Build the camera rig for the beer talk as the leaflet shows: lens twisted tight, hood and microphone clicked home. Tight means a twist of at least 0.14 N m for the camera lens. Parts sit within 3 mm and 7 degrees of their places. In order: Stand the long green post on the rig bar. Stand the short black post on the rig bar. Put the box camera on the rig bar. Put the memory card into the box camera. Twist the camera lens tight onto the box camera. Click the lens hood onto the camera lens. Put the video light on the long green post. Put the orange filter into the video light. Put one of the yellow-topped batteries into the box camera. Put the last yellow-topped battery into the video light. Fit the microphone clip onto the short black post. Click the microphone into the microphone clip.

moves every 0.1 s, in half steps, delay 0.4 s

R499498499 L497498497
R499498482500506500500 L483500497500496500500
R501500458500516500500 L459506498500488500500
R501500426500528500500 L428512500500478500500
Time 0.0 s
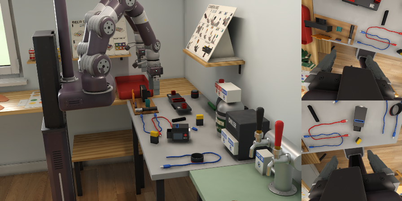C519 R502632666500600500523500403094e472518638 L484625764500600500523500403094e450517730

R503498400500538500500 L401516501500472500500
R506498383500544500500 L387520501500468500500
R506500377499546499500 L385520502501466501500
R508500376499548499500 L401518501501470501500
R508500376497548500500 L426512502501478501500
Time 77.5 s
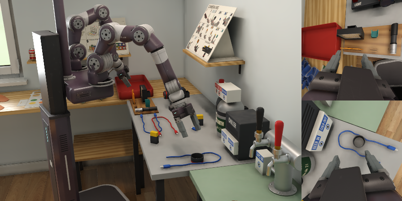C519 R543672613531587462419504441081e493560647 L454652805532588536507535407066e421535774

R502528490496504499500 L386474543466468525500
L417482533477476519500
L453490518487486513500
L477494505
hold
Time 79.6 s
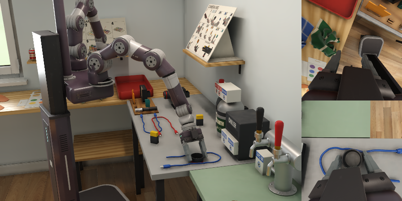C519 R546694599520582446407499464068e503586644 L417642819500600500538500407066e403526784

R497498500500500500460
R499498499499500499490
R499498499499500499490
R499498501500500500490
hold
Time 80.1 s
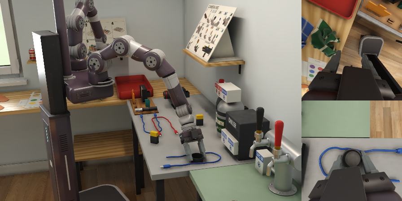C519 R546694599520582446407499464057e503586644 L417642819500600500538500407066e403526784

hold
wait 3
R497474503
R494454511500496500500e486462511
R487456544494478506500e478460529
R480470577486456511500e479466548 Le500498503
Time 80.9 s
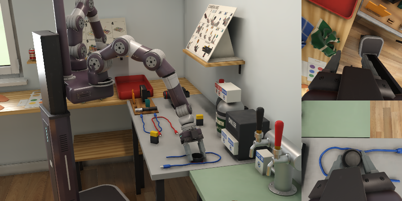C519 R546694599520581445407499464057e503586644 L417642819500600500538500407066e403526784

R479482599483444514500e478476560
R477492609481440515500e476484562 Le499502499
R477494609480438514500
R477494606480438511500
R477494606480438511500
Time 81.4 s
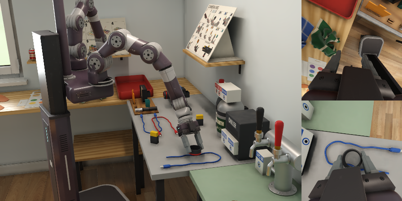C519 R543685613530579446420489440057e497576653 L417642819500600500538500407066e403526784

R480494606479438510500
R478496604477438508500
R480496603476438507500
R480494603474438505500
R480494603473438504500
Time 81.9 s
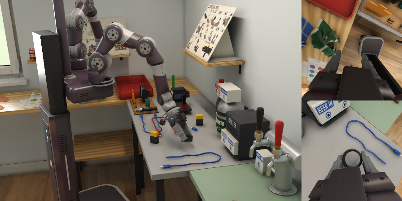C519 R538683642550573454466468411057e492573669 L417642819500600500538500407066e403526784

R481492604473438501500
R481492604473438501500
R478494604475438500500
R478494604473438498500
R478494607472438494500
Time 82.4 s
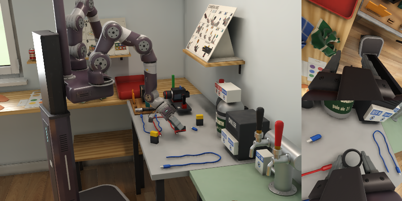C519 R533682670569567471518446418057e487574685 L417642819500600500538500407066e403526784

R477492609470438492500e464510549
R477492611470440490500
R475492613470440490500
R474492617471440487500
R473492618471442484500
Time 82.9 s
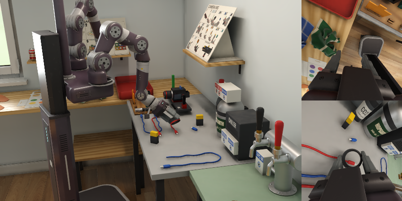C519 R527680698580560496553427456057e479576700 L417642819500600500538500407066e403526784

R472492621469444480500
R470490624468444478500
R468488628469444477500
R468490631469446474500
R468490634469448471500
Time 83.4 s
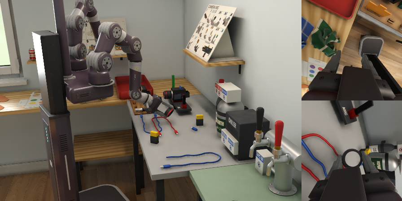C519 R520679729582552523552415508057e470579714 L417642819500600500538500407066e403526784

R465488637469452468500
R464488632471456467500
R468490623472460468500
R490492590481472477500
R510492557490484487500
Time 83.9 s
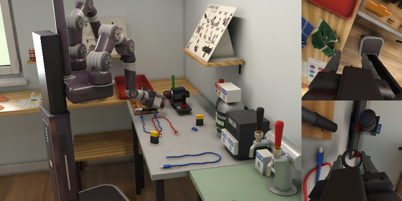C519 R513677761578543545521414547057e461584726 L417642819500600500538500407066e403526784

R514494526497492494500
hold
hold
R499498499
hold
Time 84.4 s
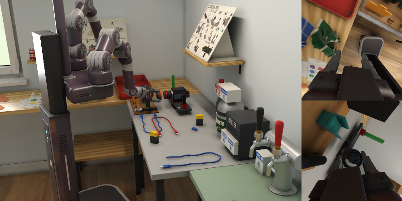C519 R511675785574537557489423563057e459588731 L417642819500600500538500407066e403526784

L500498497
hold
hold
hold
hold
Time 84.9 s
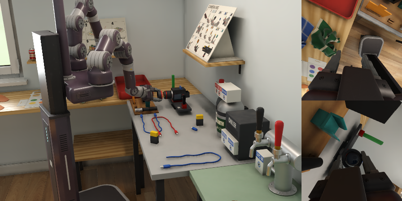C519 R511675785574536557489423563057e459588731 L417642819500600500538500407066e403526784

R500498497
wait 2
R509498497
R516498499
R514498500
R508498500
R507498499
R507496499
R508496500
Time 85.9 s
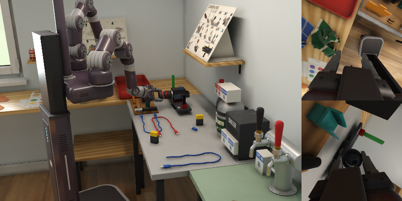C519 R513675786574536557489423563057e461589731 L417642819500600500538500407066e403526784

R511498500
R511500500
R511500500
R517502503
R521502505
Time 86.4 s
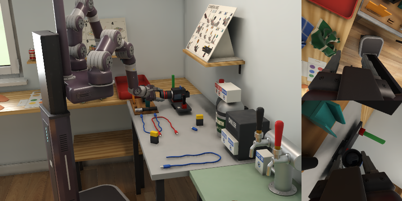C519 R515675786573537557489423563057e462589731 L417642819500600500538500407066e403526784

R523502503
R523502503
hold
hold
hold
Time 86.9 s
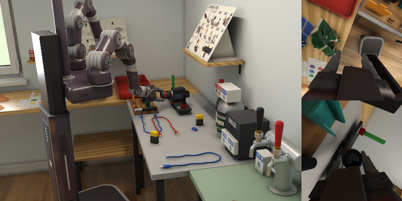C519 R516675786573537557489423563057e463589731 L416642819501600500538500407066e403526784

R516502502
R508500500
R501498499
R496496496
R494496494
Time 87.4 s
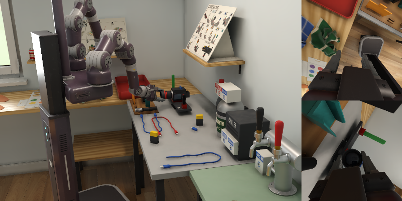C519 R516675786573537557489423563057e463589731 L417642819500600500538500407066e403526784

hold
hold
hold
hold
hold
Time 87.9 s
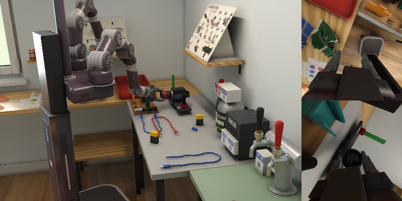C519 R515675786573537557489423563057e462589731 L417642819500600500538500407066e403526784

hold
R494496497
R492496497
hold
hold
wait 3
